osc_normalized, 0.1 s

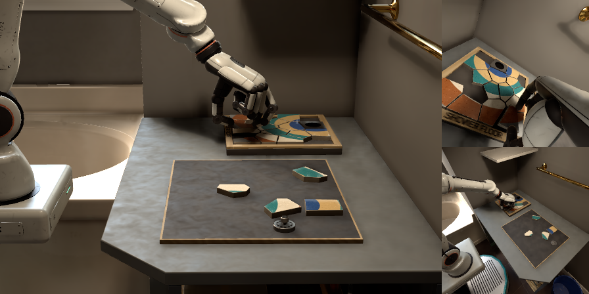R 604 173 50, 0 -1 -100, 99 -17 0, 26, tips 24 33 156, 24 97 157, 9 64 89, -14 61 80, -32 59 73. Base. Camera 520 -1418 535, 2 95 -32, 100 -2 0

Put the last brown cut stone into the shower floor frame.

[0.000, 0.000, 0.000, 0.000, 0.000, 0.000, 0.84, 0.000, 0.000, 0.000, 0.000, 0.000, 0.000, 0.000, 0.000, 0.000, 0.000, 0.000, 0.000, 0.000, 0.000, 0.000, 0.000, 0.000, 0.000]
